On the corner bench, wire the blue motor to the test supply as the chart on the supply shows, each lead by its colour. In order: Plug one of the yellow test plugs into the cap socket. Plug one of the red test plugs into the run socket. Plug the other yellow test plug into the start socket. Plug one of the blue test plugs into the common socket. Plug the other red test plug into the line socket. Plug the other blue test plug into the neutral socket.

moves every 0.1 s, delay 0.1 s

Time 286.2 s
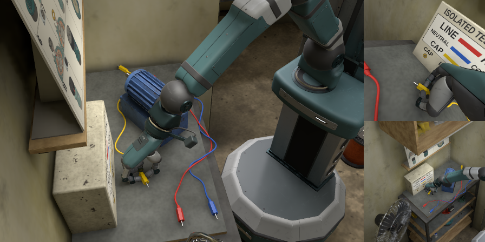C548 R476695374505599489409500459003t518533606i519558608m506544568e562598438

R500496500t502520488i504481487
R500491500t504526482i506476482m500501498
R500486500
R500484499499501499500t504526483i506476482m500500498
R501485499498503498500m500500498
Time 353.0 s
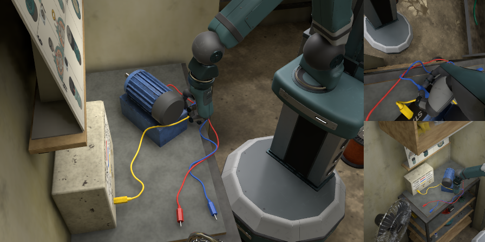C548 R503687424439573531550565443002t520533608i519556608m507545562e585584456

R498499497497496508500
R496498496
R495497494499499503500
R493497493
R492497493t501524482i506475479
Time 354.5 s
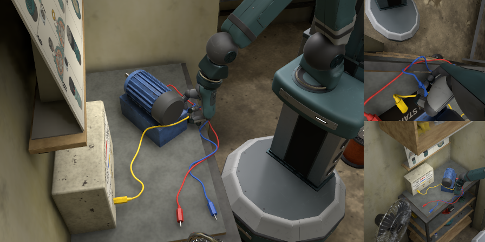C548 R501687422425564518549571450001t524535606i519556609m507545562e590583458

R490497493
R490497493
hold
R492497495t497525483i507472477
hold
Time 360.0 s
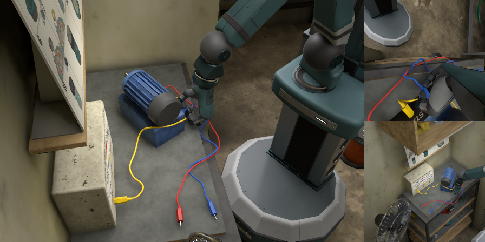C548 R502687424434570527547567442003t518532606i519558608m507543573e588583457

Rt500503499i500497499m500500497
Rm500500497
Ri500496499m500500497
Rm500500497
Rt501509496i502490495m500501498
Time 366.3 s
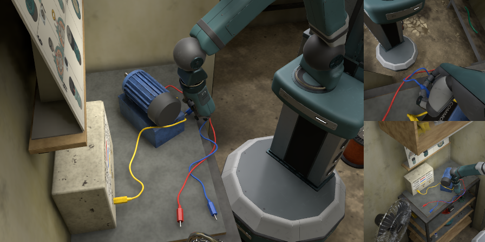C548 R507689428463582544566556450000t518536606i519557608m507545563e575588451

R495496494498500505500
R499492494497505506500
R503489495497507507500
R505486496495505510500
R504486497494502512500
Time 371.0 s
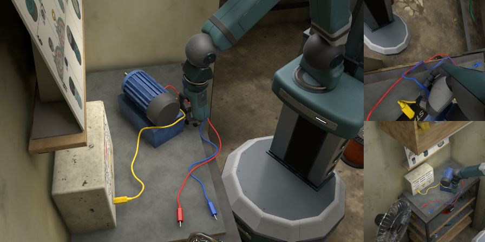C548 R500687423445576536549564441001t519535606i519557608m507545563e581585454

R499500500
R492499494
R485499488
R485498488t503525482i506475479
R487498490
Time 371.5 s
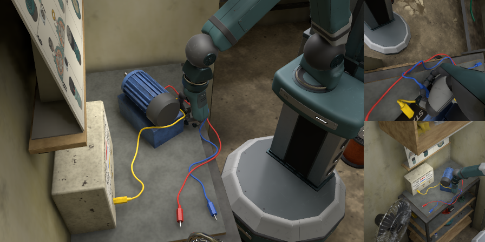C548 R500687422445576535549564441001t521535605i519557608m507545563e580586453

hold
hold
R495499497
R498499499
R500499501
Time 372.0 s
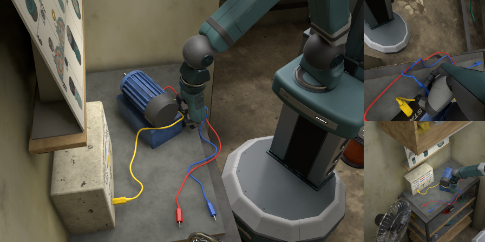C548 R498687421444575535550564441000t521536605i519557609m507545563e579586453

R502500502500502500500t500526482i506473478
R502500502
hold
hold
hold
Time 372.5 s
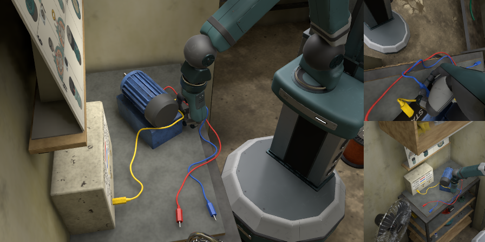C548 R499687421444575535548564440000t519537605i518557609m507545562e580585453

R502500501
hold
R502499502
hold
R502500501
hold
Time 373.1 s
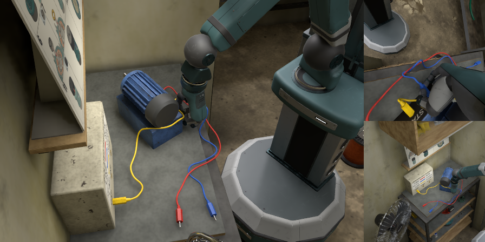C548 R499687422445575535548564440000t518537605i518557609m507545562e580585454

Rt502520487i505478484
Rt501507497i502491496
Rt500499500i500501500
Rt500497501i500503500
Rt500496500i499504499
Rt499490500i499510498m500499505
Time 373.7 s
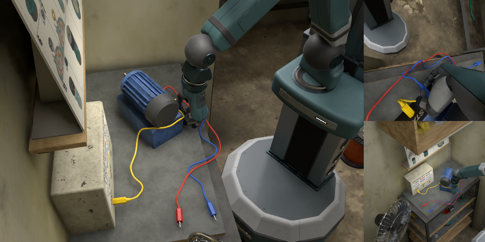C548 R499687422445575535548564440005t518533606i518560609m507545562e581585454

Rt499489501m500498507
Rt499496501i499505499m500498507
Ri500500499m499500506
Rt500503500i500498500m499500505
hold
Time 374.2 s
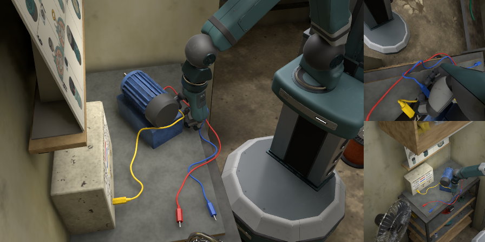C548 R499687422444575535548564440015t517526607i517568608m506544571e581585454

Rm500500502
hold
R501499500t500499500i500501500
R507493500500499500500
R514486500
R516479499499502500500
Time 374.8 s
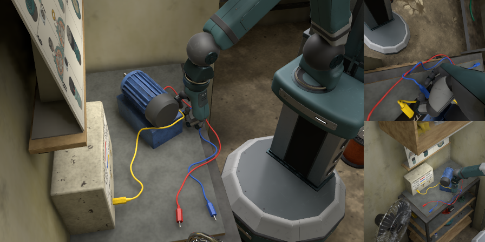C548 R501685422444575535549564440014t518526607i517568608m506544574e582585454

R512476496498506501500
R506477490496511501500
R502480484494516502500
R499483480493518502500
R499484479493518501500
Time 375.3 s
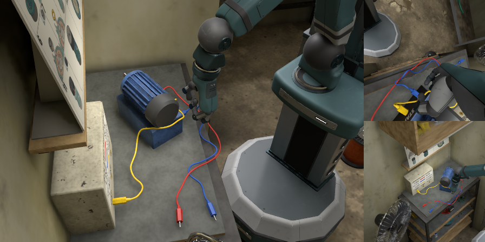C548 R506674417449577539535560429014t518526607i517568608m506544574e590583457

R499486478493518501500
R499489477492517501500
R499492476492517501500
R499494475491517500500
R499496475491517500500
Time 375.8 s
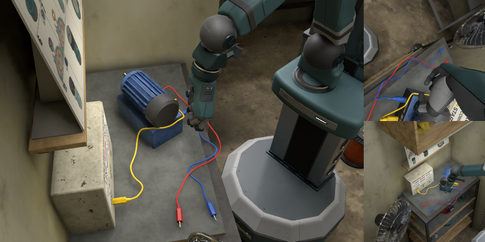C548 R505668406461582543509550414014t518526607i517568608m506544574e589583455

R499497474491517500500
R499498475491517500500
R499499475490517499500
R499499475490517499500
R499499475490516499500
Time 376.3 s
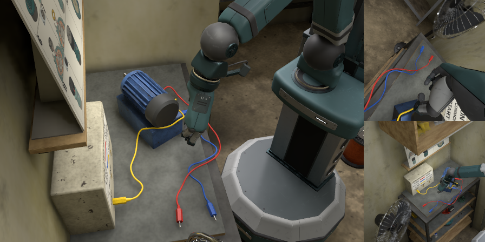C548 R505667392477590538479533408014t518526607i517568608m506544574e586584451

R499500475490516498500
R499500476490516498500
R499500476489516498500
R500500477489516497500
R500500477489516497500
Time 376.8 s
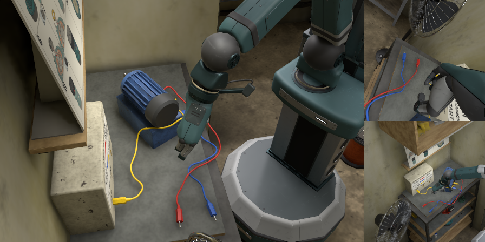C548 R504667379490596526453518414014t518526607i517568608m506544574e584586448

R499501477489515497500
R499503478489515496500
R499504479489515496500
R500505479488515496500
R500508480488515496500
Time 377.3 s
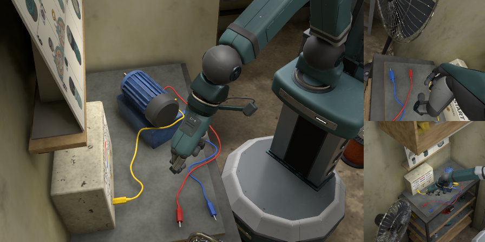C548 R504669367501600507432506427014t518526607i517568608m506544574e582587444

R500511482488515495500
R499513484488515495500
R500514485488514495500
R500515485488514495500
R500516486488514495500
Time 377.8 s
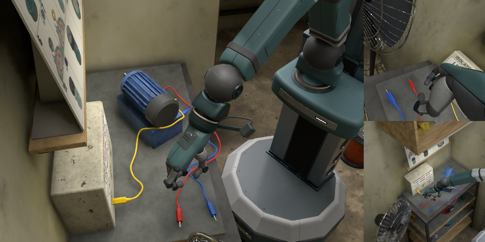C548 R504675357509598485415499448014t518526607i517568608m506544574e579589441

R499517487488514494500
R499516488489513494500
R500515489489512495500
R500512491491509496500
R500508494494506497500
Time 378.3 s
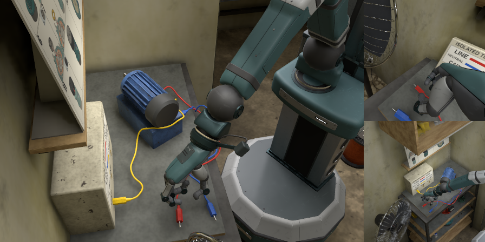C548 R504683351512593465406500466014t518526607i517568608m506544574e577591437

R500504497497503499500
hold
R500500500500500500500
hold
R499502500
R495508499499502500500
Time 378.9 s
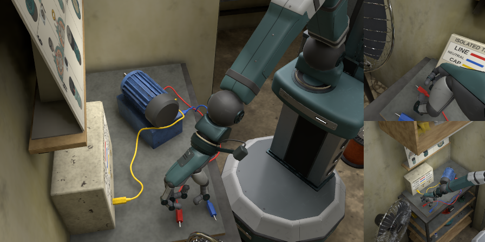C548 R504684349512591461405500470014t518526607i517568608m506544574e576592436

R490516498497504499500
R488520498497504499500
R490519499498503499500
R494515500498502500500
R498512500
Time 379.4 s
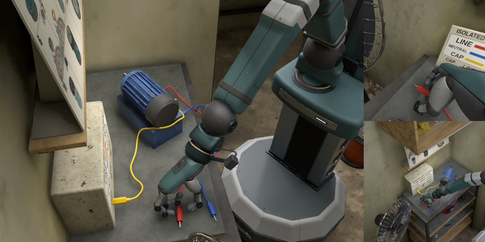C548 R500692348512590457403501475014t518526607i517568608m506544574e571595433

R500508501
hold
Rt499500500
hold
Rt499505500i500495500
Rt500505500
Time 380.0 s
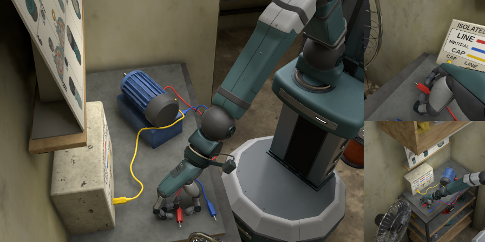C548 R499695348511589456403500476014t518526606i518568608m506544574e570596431

Ri500495500
Ri501495500
R500502500i501495500
Rt499502500i500495500
Rt499503500i500495500
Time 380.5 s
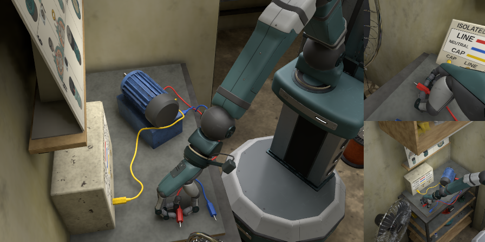C548 R499695348511589456403500476006t518531606i518560608m506544574e570596431

Rt499504500i500495500
Rt499500499i500499499
Rt500502498i501497498m500500498
Rm500500497
Rt500503499i501496499m500500497
Rm500500497
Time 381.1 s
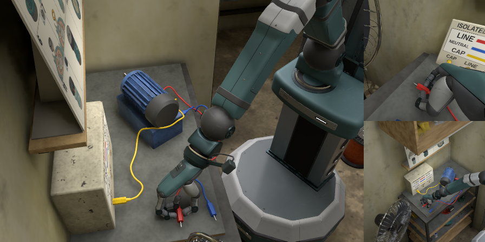C548 R499695348511589456403500476003t518533606i519559607m506544572e570596431

Rm500500497
hold
R500501500t500505498i501494497m500500497
R500498500t501514493i502486492
R501495500t502523486i504478484m500501498
R501490499t503524484i504477483m500500497
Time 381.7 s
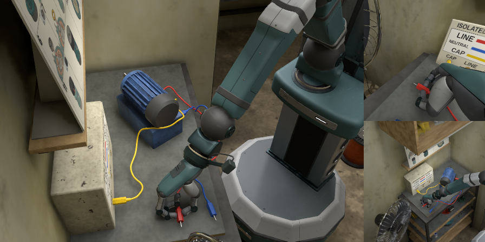C548 R499694349511589456403500476002t518534606i520557608m506544567e570596432

R500486500t504522487i503480486m500500497
R499484501500502498500t504518490i503483489m500500497
R497483503499504496500t502514493i503486492m500500497
R495484505498508493500t502512494i503488493m500501498
R494487508497511491500
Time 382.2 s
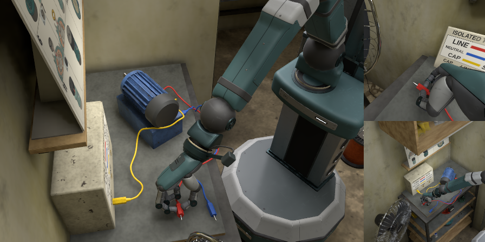C548 R498687349512589455402502478001t518535606i518557608m506544563e572594434

R493488509496514489500
R492488510496515489500
R492488511496515489500
R492488511497515489500
R492487510497516489500
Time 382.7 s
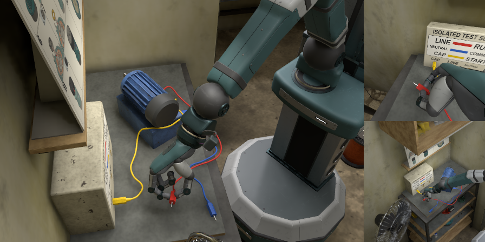C548 R495681353516583446402520501001t518534606i518557608m506545562e573592437

R492488510496516489500
R492489510497516490500
R492489511497516490500
R492490511497516490500
R492492511497516490500
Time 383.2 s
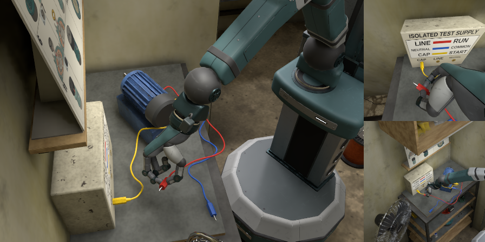C548 R491674358514575435413541529001t518534606i518557608m506545562e573591440

R492495511497516490500
R492498511498516491500
R492503511498516491500
R492507511498517491500
R492509511498517491500
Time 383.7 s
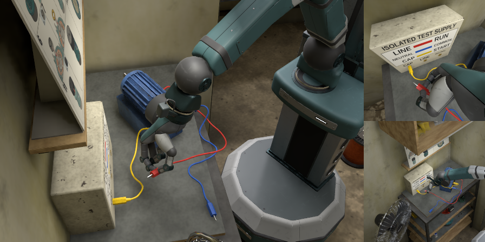C548 R487673364506570428433556549001t518534606i519557608m506545562e571592440

R493511511498517492500
R493512510498517492500
R494513509498517492500
R493512509499518492500
R493513509499518492500
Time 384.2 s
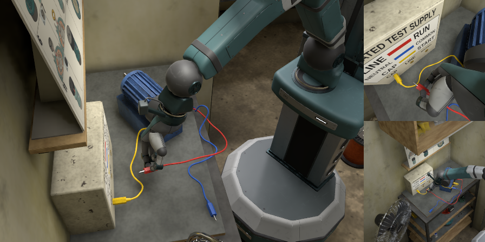C548 R483678368495567426458566562001t518534606i519557608m506545562e568594439

R494512509499517492500
R495511508500515493500
R496509506500512495500
R496506504500508497500
R498503503500504499500
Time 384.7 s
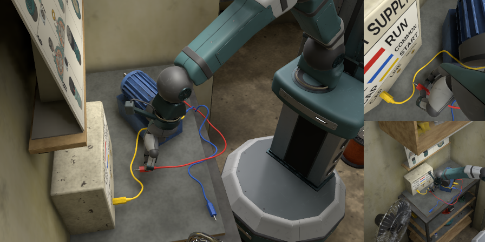C548 R480684373482567428487571569001t518534606i519557608m506545562e564597437

hold
R500500500500501500500
hold
R501500500
R499501500500499500500
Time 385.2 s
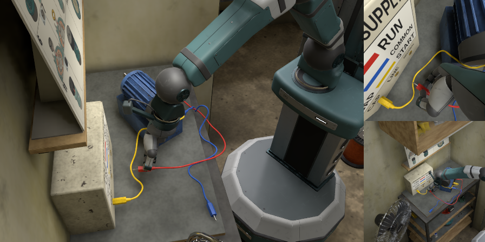C548 R479684373480567428489571569001t518534606i519557608m506545562e564597437

R492502499500498501500
R484503497501497501500
R479503496501496502500
R478504496501496502500
R481503496500497502500
